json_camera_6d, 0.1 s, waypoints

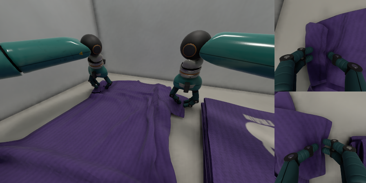R 199 48 403, 18 73 66, 90 14 -41, 8, tips 0 -13 143, 12 14 145, -12 11 144. L -203 -32 525, -15 59 79, 97 24 1, 36, tips 0 27 145, 12 -26 147, -12 -26 147. Base. Head 10 30. Camera 260, 0 -87 -50
{"right": {"position": [0.199, 0.048, 0.403], "rotation": [0.391, -0.668, 0.633, 0.902, 0.143, -0.406], "gripper": 0.008, "thumb": [0.000, -0.013, 0.143], "index": [0.012, 0.014, 0.145], "middle": [-0.012, 0.011, 0.144]}, "left": {"position": [-0.203, -0.032, 0.525], "rotation": [0.184, -0.772, 0.608, 0.972, 0.237, 0.006], "gripper": 0.036, "thumb": [0.000, 0.027, 0.145], "index": [0.012, -0.026, 0.147], "middle": [-0.012, -0.026, 0.147]}, "base": [0.000, 0.000, 0.000], "head": [0.173, 0.525]}

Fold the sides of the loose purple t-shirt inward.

{"right": {"position": [0.199, 0.051, 0.405], "rotation": [0.394, -0.667, 0.633, 0.904, 0.155, -0.399], "gripper": 0.018, "thumb": [0.000, -0.019, 0.146], "index": [0.012, 0.018, 0.147], "middle": [-0.012, 0.018, 0.146]}, "left": {"position": [-0.203, -0.030, 0.525], "rotation": [0.185, -0.771, 0.609, 0.971, 0.237, 0.006], "gripper": 0.036, "thumb": [0.000, 0.027, 0.146], "index": [0.012, -0.026, 0.147], "middle": [-0.012, -0.026, 0.147]}, "base": [-0.001, 0.000, 0.000], "head": [0.173, 0.524]}
